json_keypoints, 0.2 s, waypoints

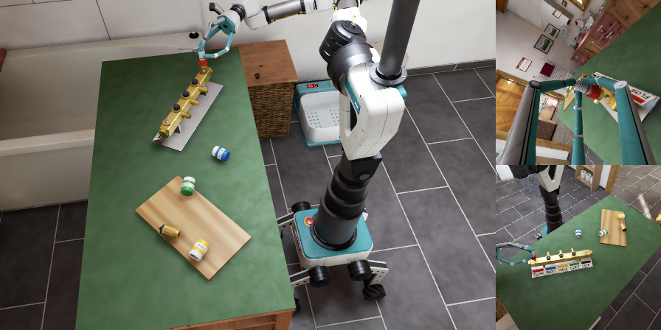R 446 -437 1033, 66 74 -12, -8 -8 -99, 16, tips 0 -11 198, 13 8 199, -14 9 199. Base. Camera 446 681 1891, -8 -58 -81, -99 15 -1
{"arm": {"points": [367.0, -525.6, 1047.4, 447.6, -435.0, 1051.4, 444.7, -438.0, 1015.5], "thumb": [0.0, -11.5, 198.4], "index": [13.2, 7.8, 199.1], "middle": [-14.2, 8.8, 199.3]}, "base": [0.0, 0.0, 0.000]}

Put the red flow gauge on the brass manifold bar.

{"arm": {"points": [370.6, -525.4, 1042.1, 450.6, -435.4, 1038.4, 448.7, -437.1, 1017.4], "thumb": [0.0, -7.3, 197.3], "index": [-11.8, 1.9, 189.2], "middle": [10.9, 0.9, 189.4]}}
